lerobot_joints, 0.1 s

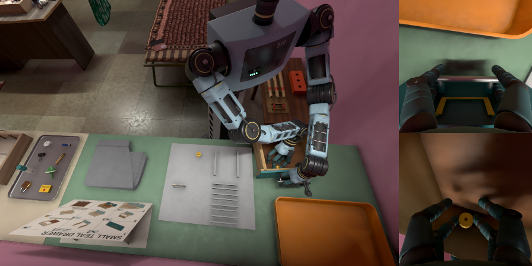R joints 52 -9 -106 65 38 -95 17, 391 6 48, 31 -45 -84, 37 87 -34, 44, tips 18 -31 131, 19 30 131, -19 20 134, -19 -18 134. L joints 41 1 -56 58 33 -83 111, 495 15 59, 2 -1 -100, -40 -92 0, 82, tips 19 54 132, 19 -44 134, -19 -60 131, -19 60 130. Torso joints 822. Base. Camera 509 -421 947, -45 16 -88, 43 90 -6
{"right_j1.pos": 52.2, "right_j2.pos": -8.6, "right_j3.pos": -106.1, "right_j4.pos": 65.2, "right_j5.pos": 37.8, "right_j6.pos": -94.8, "right_j7.pos": 16.8, "right_grip.pos": 40, "right_thumb_x.pos": 18.4, "right_thumb_y.pos": -30.6, "right_thumb_z.pos": 131.2, "right_index_x.pos": 18.6, "right_index_y.pos": 29.9, "right_index_z.pos": 130.9, "right_middle_x.pos": -18.6, "right_middle_y.pos": 19.8, "right_middle_z.pos": 133.9, "right_ring_x.pos": -18.6, "right_ring_y.pos": -18.4, "right_ring_z.pos": 133.7, "left_j1.pos": 41.0, "left_j2.pos": 0.7, "left_j3.pos": -56.1, "left_j4.pos": 57.9, "left_j5.pos": 33.0, "left_j6.pos": -82.8, "left_j7.pos": 110.8, "left_grip.pos": 74, "left_thumb_x.pos": 18.7, "left_thumb_y.pos": 54.0, "left_thumb_z.pos": 132.0, "left_index_x.pos": 18.6, "left_index_y.pos": -44.5, "left_index_z.pos": 133.7, "left_middle_x.pos": -18.6, "left_middle_y.pos": -60.1, "left_middle_z.pos": 130.9, "left_ring_x.pos": -18.6, "left_ring_y.pos": 60.1, "left_ring_z.pos": 130.0, "t1.pos": 822.3, "forward.pos": 0.0, "left.pos": 0.0, "turn_left.pos": 0.0}

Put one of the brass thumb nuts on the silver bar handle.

{"right_j1.pos": 52.4, "right_j2.pos": -8.5, "right_j3.pos": -106.1, "right_j4.pos": 64.7, "right_j5.pos": 37.8, "right_j6.pos": -94.4, "right_j7.pos": 16.3, "right_grip.pos": 40, "right_thumb_x.pos": 18.4, "right_thumb_y.pos": -30.4, "right_thumb_z.pos": 130.4, "right_index_x.pos": 18.6, "right_index_y.pos": 30.2, "right_index_z.pos": 130.9, "right_middle_x.pos": -18.6, "right_middle_y.pos": 9.8, "right_middle_z.pos": 131.4, "right_ring_x.pos": -18.6, "right_ring_y.pos": -7.7, "right_ring_z.pos": 130.8, "left_j1.pos": 41.0, "left_j2.pos": 0.8, "left_j3.pos": -56.1, "left_j4.pos": 57.9, "left_j5.pos": 33.0, "left_j6.pos": -82.9, "left_j7.pos": 110.9, "left_grip.pos": 74, "left_thumb_x.pos": 18.7, "left_thumb_y.pos": 53.6, "left_thumb_z.pos": 131.7, "left_index_x.pos": 18.6, "left_index_y.pos": -44.4, "left_index_z.pos": 133.8, "left_middle_x.pos": -18.6, "left_middle_y.pos": -55.1, "left_middle_z.pos": 132.5, "left_ring_x.pos": -18.6, "left_ring_y.pos": 55.2, "left_ring_z.pos": 131.0, "t1.pos": 822.2, "forward.pos": -0.1, "left.pos": 0.0, "turn_left.pos": 0.0}
